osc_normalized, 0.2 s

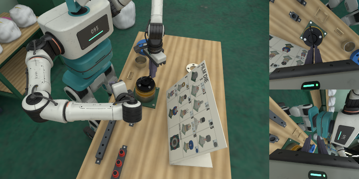R 369 -150 232, -75 43 -50, -44 25 87, 26. L 445 69 165, 0 0 -100, -90 43 0, 5. Base. Camera 734 -472 824, -37 49 -79, 82 58 -3

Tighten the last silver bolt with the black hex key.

[0.000, 0.000, 0.000, 0.000, 0.000, 0.000, 0.60, 0.001, -0.002, -0.026, 0.000, 0.000, 0.000, 1.00, 0.000, 0.000, 0.000]
